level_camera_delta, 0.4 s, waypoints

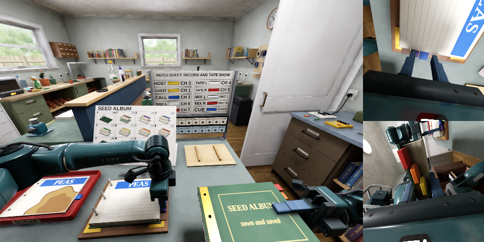R 228 328 177, -100 3 -5, 3 100 0, 27. L -61 422 274, 2 100 0, -4 0 100, 34. Base. Camera 473, 0 43 90, 100 0 0

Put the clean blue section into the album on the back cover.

R500498499500500503488 L487440517501520500500 B500500500
